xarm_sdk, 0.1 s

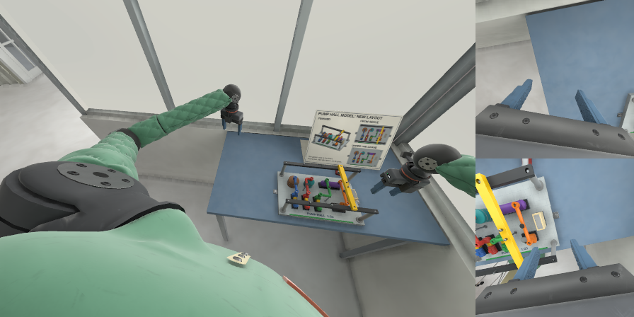R 664 -313 182, 0 0 -100, 39 -92 0, 61. L 699 410 156, -4 0 -100, 1 -100 0, 85. Base. Camera 128 39 753, 54 32 -78, 50 -86 0
right.set_servo_cartesian([663.6, -313.1, 182.1, -179.8, -0.1, 22.8])
right.set_gripper_position(468)
left.set_servo_cartesian([699.2, 410.5, 156.4, -179.8, 2.6, 0.8])
left.set_gripper_position(658)
base.move(0.0, 0.0, 0.0)

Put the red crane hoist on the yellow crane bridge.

right.set_servo_cartesian([666.9, -379.4, 176.5, -179.8, -0.1, 22.8])
right.set_gripper_position(538)
left.set_servo_cartesian([714.3, 346.3, 149.3, -179.8, 3.7, 1.2])
left.set_gripper_position(566)
